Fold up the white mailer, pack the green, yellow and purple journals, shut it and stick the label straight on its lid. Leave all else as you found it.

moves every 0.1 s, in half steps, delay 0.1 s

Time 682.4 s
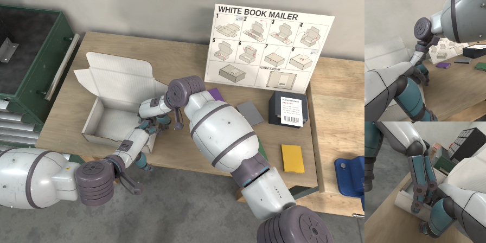C562 R478700351507600498403507524035t521531653i530586654m506586654e559641255 L477688322534592520484526405101t522502654i530382655m506378655e338648289

Lm495516502
Lm495517502
Lm495517502
Lm495518502
hold
Lm495519502
R501502508 Lm495519501
R502502510 Lm495520501
hold
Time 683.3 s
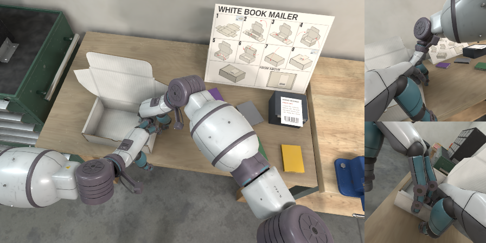C562 R479700351507600498403507523035t521531653i530586654m506586654e559641255 L477688322534592519483526405101t522502654i530382655m506380654e338648289

R499504506 Lm495520501
Lm495520501
R501502504 Lm495521502
R501494506t500497500i500503500m500503500 L494534499t500503500i500497500m495518502
R501456506t500496500 L488498500480498503500t500504500i500496500m495517502
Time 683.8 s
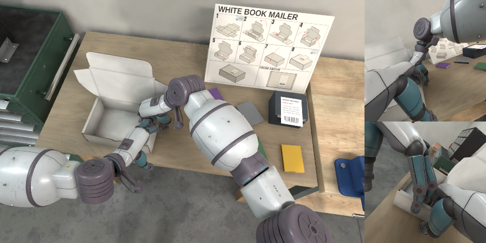C562 R478700352507600498403507524036t521530653i530586654m506587654e559641255 L477688322534592519483526405102t522502654i530381655m505379654e338648289

R503414504500502500500 L476458502480502503500e480460517
R513394494502508502500t500495500i500504500m500504500 L451438511487512506500m498513501e448430516
R523408478501516504500t500493500i500507500m500507500 L428434521496522511500m502494500e418410504
R540444459501526504500t500490500i500510500m500510500 L411446524498530514500m504485499e401406491
R553474451501534506500t500489500i500511500m500511500 L407452526500532514500m504484498e398406481
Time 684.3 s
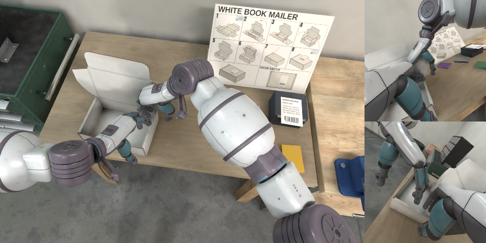C562 R482678350505600499405505532050t521523653i530594654m505594654e566634254 L465675325529595512471520407100t522506654i530378655m502392656e328636291

R563494450501538508500t500489500i500511500m500511500 L407458530502534514500e401410473
R568492453501540508500t500489500i500511500m500510500 L410458532502534514500e410412467
R572492455501538506500t500489500i500510500m500510500 L418462533504534514500e424416467
R579494458501538506500t500488500i500510500m500511500 L426470532504536512500i500502500m500502500
R590496464501538504500t500488500i500511500m500511500e555466411 L434476532504538512500t500496500i500506500m500506500
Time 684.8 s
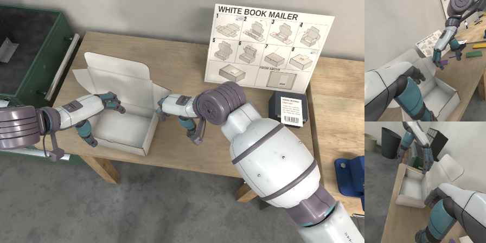C562 R499674337500600501422499563085t521506653i530611654m505611654e583630232 L442664333519598509441519422107t522506654i530378655m505379654e304612284

R601500471500536502500t500488500i500509500m500511500e550460416 L440480533503536510500t500492500i500509500m500509500
R608500480500534502500t500490500i500507501m500510500 L449482534505536507500t500490500i500510500m500510500
R609502485500532502500 L455486535505536507500t500490499i500510500m500511500
R610504489500530500500i500504500 L457488535505536507500t500490499i500510500m500511500
R612502491500528498500 L457488535505536509500t499490500i500510500m500511500
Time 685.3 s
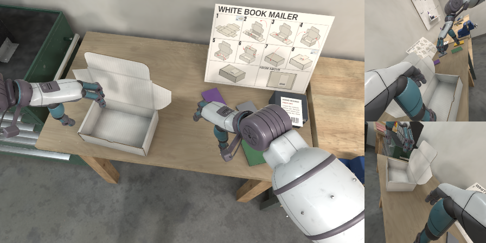C562 R527673331498600502447497585115t521490653i530624655m505626655e595620210 L428658341514599509417517447080t522493653i530392655m505393654e294598278

R612502491498528498500 L459490535505536509500t499490500i500511500m500511500
R612504489498530500500 L463490534503538508500t500489500i500511500m500511500
R610512489500530500500 L463490534503538508500t500490500i500511500m500511500
R602524491500528498500 L463488534505536507500t500491500i500505500m500505500
R571558491500520498500e505492479 L463490534505536507500t500492500i500505500m500504500
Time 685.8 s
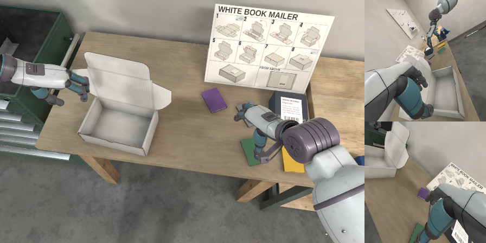C562 R556674328499600502471497596116t521490653i530626655m505626654e600611196 L417655351511599511403513479048t521478653i530409655m506410654e293594278

R537582492500510498500e500508490 L461490534505538507500t500499500
R514566496500504500500 L461492534505538509500t501490498i500510498m500506499
L461490534505536509500t500499500i500501500m500501500e519494519
L462488532505536509500t500496500i500502500m500501500
L460488532505536509500t500502501i500496501m500498501
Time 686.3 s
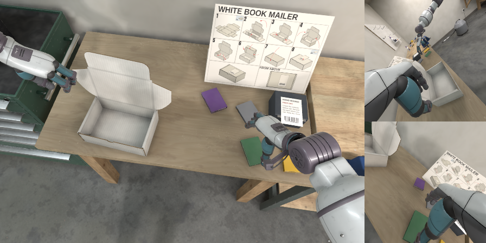C562 R564686328499600502479497598116t521490653i530626655m505626654e601611192 L406651361509599514402506518035t522470653i530415654m506414654e297594282

L460492532505536509500
L464492532505534509500t500501500
R500502500 L477496522503522508500
hold
hold
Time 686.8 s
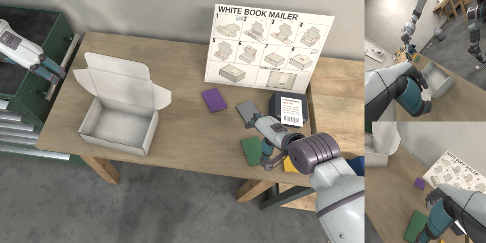C562 R564686327499600502479498598116t521490653i530626655m505626654e601612192 L399649367508598516408501540037t522470653i530413655m505413655e302594287

L500500498
hold
hold
R500502498
R499502496 L498504500
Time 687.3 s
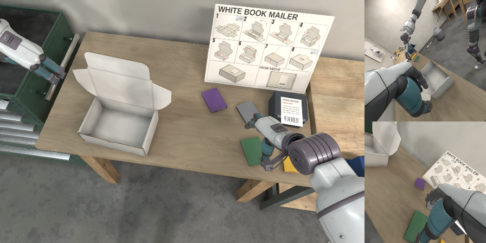C562 R564686327499600502479498598116t521490653i530626655m505626654e601612192 L399649367507598516408500540037t522470653i530413655m505413655e302594287

hold
hold
hold
hold
R509534505500498500500
R516564510
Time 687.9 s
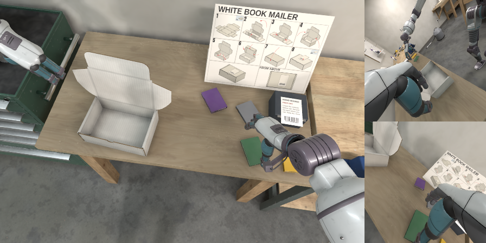C562 R564686327499600502478497598116t521490653i530626655m505626654e601612192 L398649367507598516408500540037t522471653i530413655m505413655e302594287

R512572510500498500500
R509556507
R505548503
R500542500
R498524498
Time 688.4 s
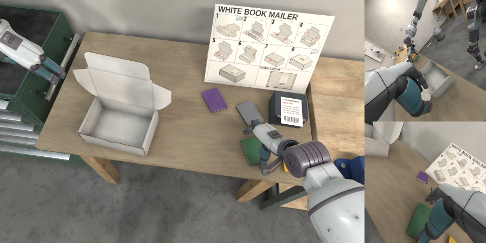C562 R567703329499600502477498597116t521490653i530626655m505626654e598619195 L398649367507598516408500540037t522471653i530413655m505413655e302594287

hold
R500504500t501500500
Rt501502500i500498500m500498500
Rt501506500i500495500m500495500
Rt501510501i500492500m500491500
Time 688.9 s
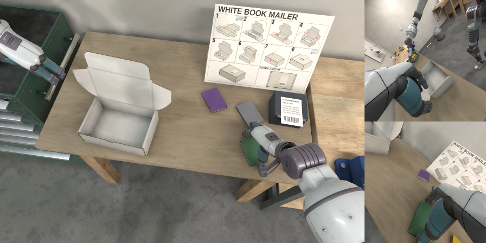C562 R567704328499600502477498597115t521489653i530624655m505626654e598620195 L398649367507598516408500540037t522471653i530413655m505413655e302594287

Rt501512501i500491500m500489500
Rt500508501i500496500m500495500
Rt500507501i500496500m500495500
Rt500507501i500496500m500496500
hold
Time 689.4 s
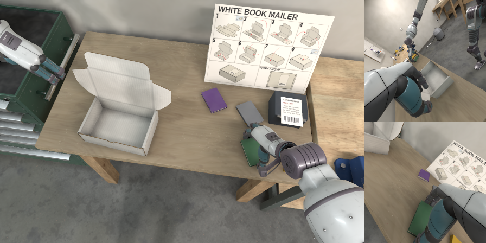C562 R567704328499600501477499597099t521495653i530615655m505615654e598620195 L398649366507598516408500540037t522471653i530413655m505413655e302594287

Ri500498500m500499500
Rt501521502i500491501m500495500
Rt501533501i500483501m500491500
Rt502538500i500480500m501489499
hold
Ri499480499m500489499
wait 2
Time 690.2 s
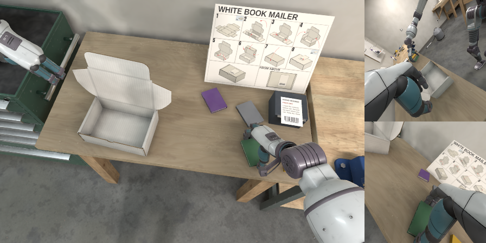C562 R567704328499600501477499597094t521497653i530611655m506612654e598620196 L398649366507598516408500540037t522471653i530413655m505413655e302594287

R498468502t502535500i500482500m500490499
R492432501502498502500t502534500
R470414501502492500500t501532500i500482500
R441428499500488500500
R413450499500482500500t501531500i500483500m501490499e500494514
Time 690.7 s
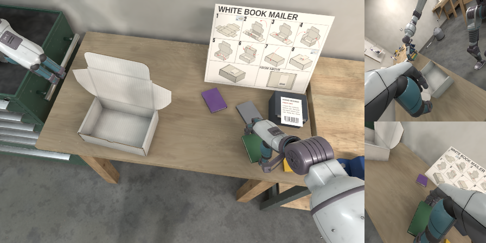C562 R562691328499600502474498596094t521498653i530612655m505612654e600615195 L398649367507598516408500540037t522471653i530413655m505413655e302594287

R399466501500478500500
R393476500500478500500
R393478500500478502500
R393474500500478502500
R393474500498478500500t501529500
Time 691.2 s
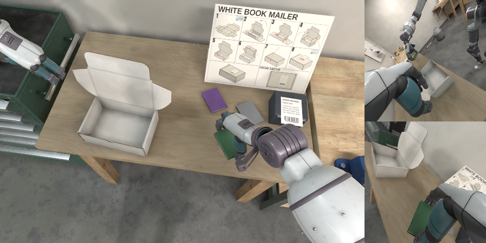C562 R538683328499600502457498590094t521498653i530612655m506613654e598618201 L398649367507599516408500540037t522471653i530413655m505413655e302594287

R392476498498476500500 L500500500
R393478500500476502500e478522554
R393478504500476502500e474522558
R392482506500476500500m500491500e467528566
R391486513500476500500t501528501i499484501e460532573
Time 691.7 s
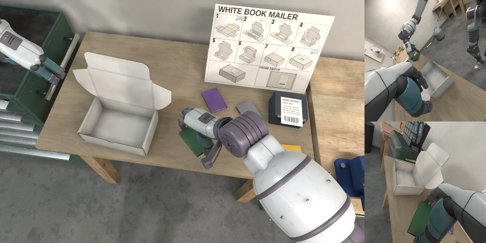C562 R506676329499600502437498578094t521498653i530612655m506613654e590626218 L398649367507598516408500540037t522471653i530413655m505413655e302594287

R392492518498474502500e453532578
R393500526498472502500i499483500e446532583
R396502532500472500500t502531500i500480500m500488499
R396510534500472500500t502534500i500478500
R397508538502472502500
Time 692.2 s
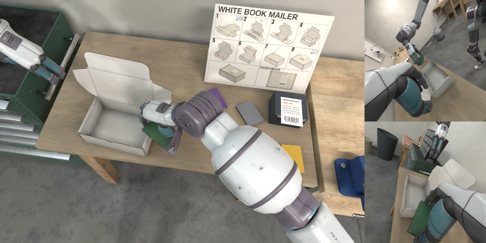C562 R478675335498600501420498560094t521499653i530613655m506613654e575635240 L398649367506599516408500540037t522471653i530413655m505413655e302594287

R397508538502472500500
R396508536500472500500
R396510536500472500500
R404510535500472502500e422506571
R441506521
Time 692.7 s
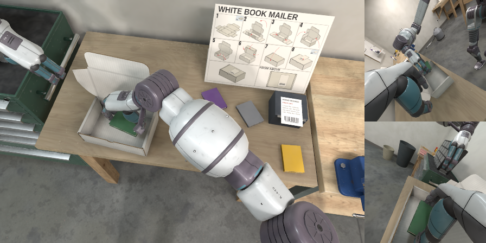C562 R452678344498600500408498538094t521499653i530613655m506613654e558639258 L398649367506598516408500540037t522471653i530413655m505413655e302594287

R481500509502494500500
R502500498
hold
R502498498500502502500
hold
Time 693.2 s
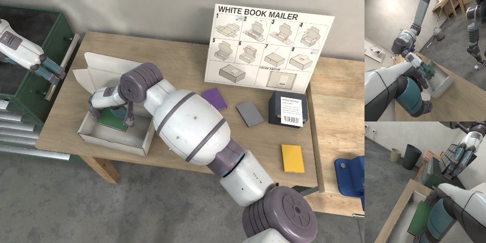C562 R445678346498600501405498531094t521499653i530613655m506613654e552639264 L399649367507598516408500540037t522471653i530413655m505413655e302594287

R500524502
R502564502
R502592500
R502592502502498500500
R502578502
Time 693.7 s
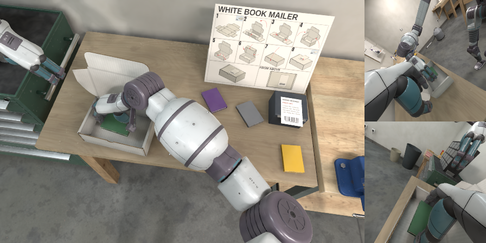C562 R445690347497600500405497531094t521499653i530613655m506613654e550644261 L398649367507599516408500540037t522471653i530413655m505413655e302594287

R502562500
R500540500t500517501i500489500m500494500
R500518500t499500500i500499500m500499500
Rt500499500i500501500m500501500
R502508498500500500500m500501500
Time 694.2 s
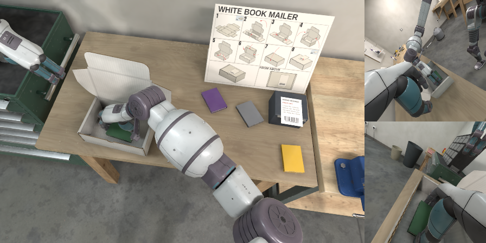C562 R445703347498600501405498531096t521498653i530614655m506614655e548649259 L398649367507598516408500540037t522471653i530413655m505413655e302594287

Ri500501500m500501500
Rt500499500m500501500
Rt500495500i500505500m500505500
Rt500492500i500509500m500510500
Rt501491499
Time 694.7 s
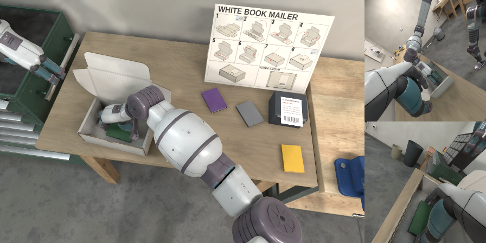C562 R445703347499600501405499531100t521497653i530617655m506617655e548649259 L398649367507598516408500540037t522471653i530413655m505413655e302594287

R502504500t501493498m500506500
Rm500503500
hold
Rm500500499
Rt500499500m500500499
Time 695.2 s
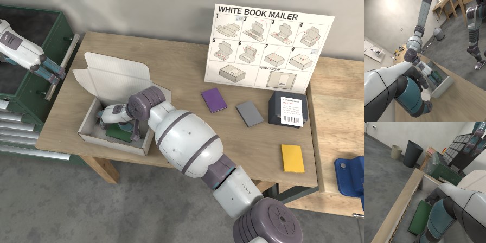C562 R445703347498600501405498531117t521488652i530625655m506625654e548649259 L398649367507598516408500540037t522471653i530413655m505413655e302594287

Rt500501500m500499500
R502478498e509486505
R504436497t501502500e518470509
R506402497t500502501e522460513
R509394493t500503501e522458511
R526414484498498500500t500508501i500497500m500496500e530464499
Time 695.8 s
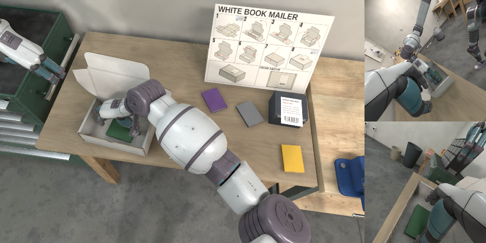C562 R446689346498600501405498531115t522490652i530625655m506625654e552642261 L398649367507598516408500540037t522471653i530413655m505413655e302594287

R558438479t500511501i500493500m500493500e549468478
R585466471498496500500t500512500i500490500m500490500
R598482467498494500500t499505500i500490500m500495500
R602488466498494500500t499504500i500496500m500495500
R600492467498496500500t500502500i500501500m500499500
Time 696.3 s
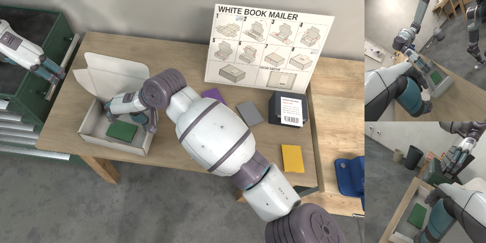C562 R462677340498600501404498528091t522503653i530614655m506616654e564637253 L398649367507598516408500540037t522471653i530413655m505413655e302594287

R598494467498496500500t500508500i500499500m500498500
R600494467498494498500t500501500i500499500
R602494468500494498500t500502500m500498500e552472442
R603500472500494500500t500497500i500499500m500498500e548470442
R604502478498496500500m500498500
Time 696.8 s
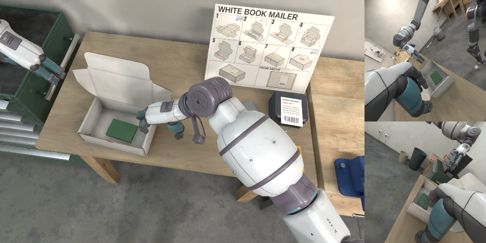C562 R489674331498600501403498523086t521507653i530612655m506613654e580631237 L398649367507598516408500540037t522471653i530413655m505413655e302594287

R604506482498496500500
R605510484498496498500
R604512490498496498500
R604512492498496498500
R604514492500496498500e520480469
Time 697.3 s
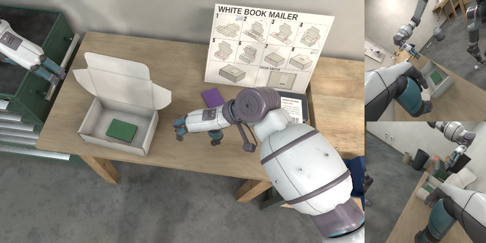C562 R519676326497600501402497519086t521505653i530612655m506611654e590625221 L398649367507598516408500540037t522471653i530413655m505413655e302594287

R604514492500496498500e518480471
R604514492500496500500e514484476
R604516490498496500500e511488480
R604514492500496498500e510488484
R602512493500496498500
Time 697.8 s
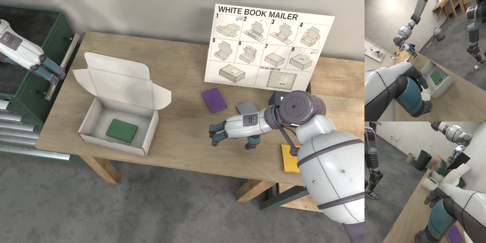C562 R547680324496600501401496515086t521505653i530612655m506611654e594621214 L398649367507598516408500540037t522471653i530413655m505413655e302594287

R602514493500496498500
R602514493500496498500
R604514492
R604514492498496498500e500492510
R602516493
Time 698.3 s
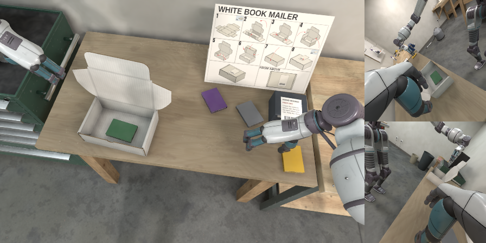C562 R572683322497600501401496512086t521505653i530612655m506611654e594620213 L398649367507598516408500540037t522471653i530413655m505413655e302594287

R602514495499496496500
R602514495499496496500
R580510494
R538506498500498498500
hold
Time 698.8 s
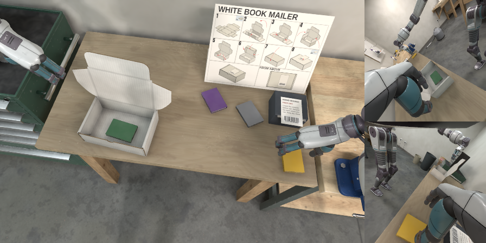C562 R598686320496600501400496509086t521505653i530612655m506611654e593620219 L398649367507598516408500540037t522471653i530413655m505413655e302594287

hold
hold
hold
R504534501
R507566503
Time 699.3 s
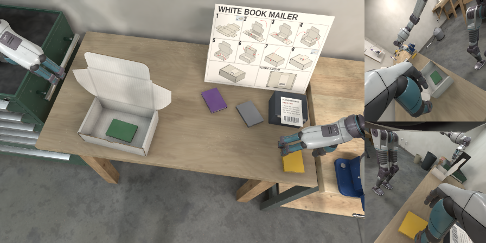C562 R599686320497600501400497508086t521505653i530612655m506611654e592621220 L398649367507598516408500540037t522471653i530413655m505413655e302594287

R505572503e487522518
R503554504e490514514
R502544500500500498500
R498540498
R498526498
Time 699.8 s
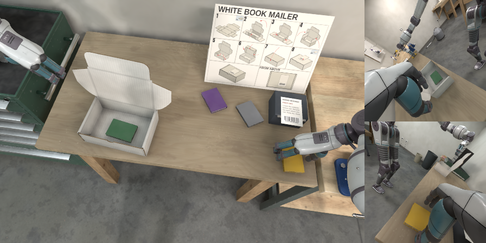C562 R601702321497600500400497508086t521505653i530612655m506611654e588626224 L398649367507598516408500540037t522471653i530413655m505413655e302594287

hold
R502514500t500504500i500497500m500496500
Rt500508500i500494500m500493500
Rt500511500i500491500m500490500
Rt500513500i500489500m500488500
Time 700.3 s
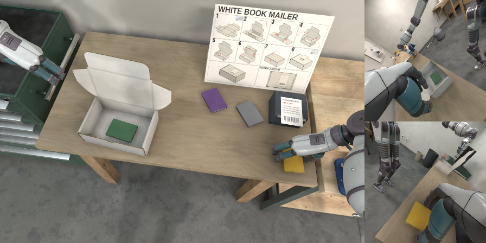C562 R600703321499600500400499508083t521505653i530608655m506608654e588626224 L398649366507598516408500540037t522471653i530413655m505413655e302594287

Rt500513500i500489500m500495500
Ri500495500m500496500
Rt501506500i500495500m500497500
Rt501506500i500495500
Rt501507500m500501500
Rt501509501i500497500m500499500
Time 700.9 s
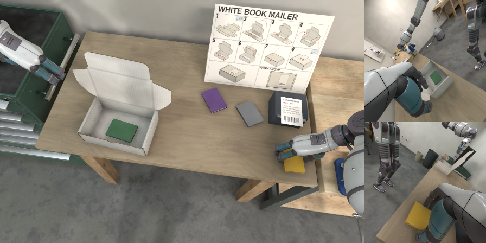C562 R600703321499600500400499508070t521509653i530600655m506598654e588626224 L398649366507598516408500540037t522471653i530413655m505413655e302594287

Rt501521499i499489499m500495499
Rt502533496i499482497m500490498
Rt502535495i500482497m500490498
Rt503536495i500481497m500488498
Rt502534495i500482497
Rt502532496i500484498m500489498
Rt502529496i500486498m500491498
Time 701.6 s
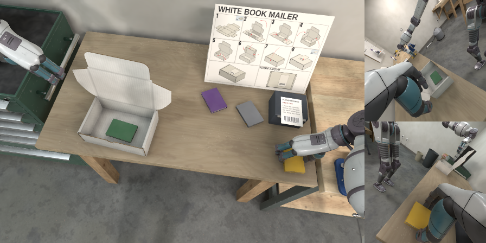C562 R601703321499600500400499508064t521512653i530596654m506596654e588626224 L398649366507598516408500540037t522471653i530413655m505413655e302594287

R498492500t502526497i500488498m500492498
R496456501t501525498i500489499
R482426503t501524498
R456420503500502502500t501523498
R425444501500504502500t501522498e518480469
R406466504500504502500e514488472
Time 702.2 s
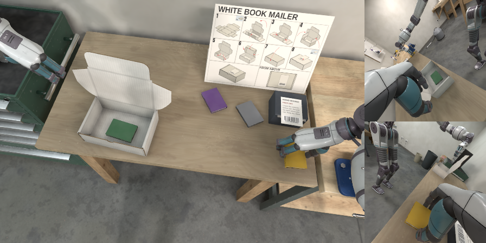C562 R594690321498600500400498509065t521512653i530597655m506597654e592621218 L398649367507598516408500540037t522471653i530413655m505413655e302594287

R396480508500504502500e509496478
R392488508500504502500e504504485
R392486508500504502500e503504491
R392482506500504502500e500504498
R392484506500504502500e496508503
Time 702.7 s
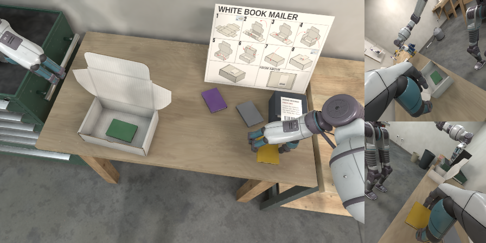C562 R569684323499600500401499512065t521512653i530597655m506597654e594620214 L399649367507598516408500540037t522471653i530413655m505413655e302594287

R392482508501504504500e495508507
R392486506501504504500e494510513
R392486508500504502500e490512516
R392484508500504502500e487512522
R392482508500504502500e486512526
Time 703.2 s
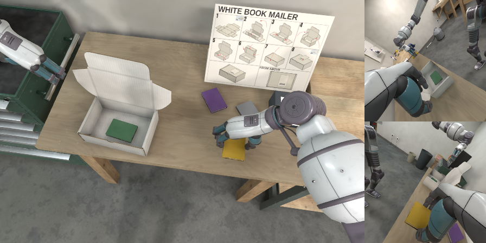C562 R540680325499600500401499516065t521512653i530597655m506597654e592623216 L398649367507598516408500540037t522471653i530413655m505413655e302594287

R392486506500504502500t500521498e484516529
R392482508500504502500e481516533
R394484510500504502500e477516538
R393488512500504502500e474518542
R393494516500504502500e469522549
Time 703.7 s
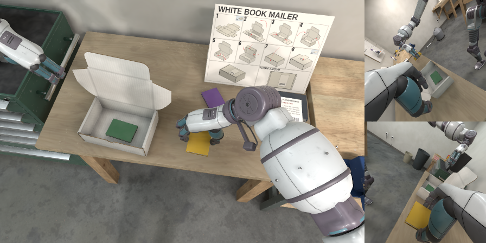C562 R512675327498600500402498520065t521512653i530597655m506597654e587626225 L398649367507598516408500540037t522471653i530413655m505413655e302594287

R394494520500504502500e464522554
R394500524500506502500e456522557
R395502530
R396506532502504500500
R398510534500506500500
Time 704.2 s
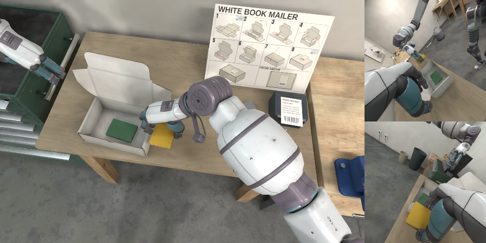C562 R483675333498600500403498524065t521512653i530597655m506597654e577632241 L398649367507598516408500540037t522471653i530413655m505413655e302594287

R399510538500506502500
R399510538502506502500
R398510534e436514558
R398508536502504500500e434510559
R421506528502504500500e446508543
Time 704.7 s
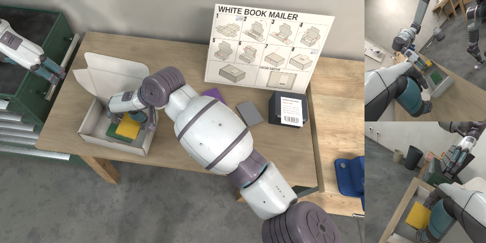C562 R456677343498600500404498529065t521512653i530597655m506597654e559638257 L398649367506598516408500540037t522471653i530413655m505413655e302594287

R461504512e474506518
Re496502501
hold
hold
R500502500
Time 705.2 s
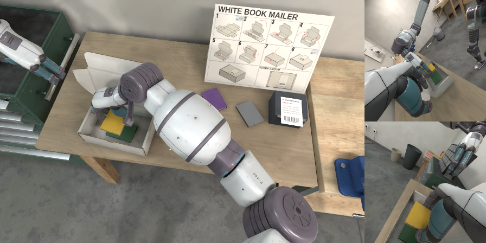C562 R445678346498600501405498530065t521512653i530597655m506597654e552639263 L398649367507598516408500540037t522471653i530413655m505413655e302594287

hold
R496502503
hold
hold
R502500498
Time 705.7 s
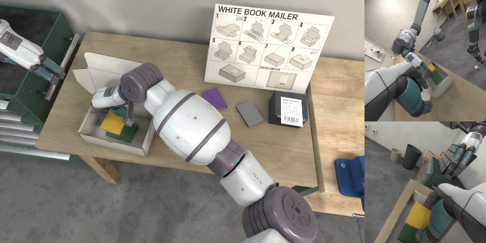C562 R445678347498600501405498530065t521512653i530597655m506597654e552639263 L398649367507598516408500540037t522471653i530413655m505413655e302594287

hold
R500506500t499521498i500489499m501492499
R498536502
R498570502
R500584502
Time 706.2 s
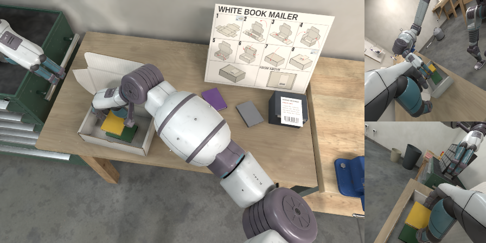C562 R445681347498600501405498530065t520513653i530597655m506598655e551640263 L398649367507598516408500540037t522471653i530413655m505413655e302594287

R501576504
R500560502500502500500t501520498
R500546500t501515499i500492499m500493499e497512492
R500524500t500505500i500497500m500498500
Rt499500500i500501500m500501500
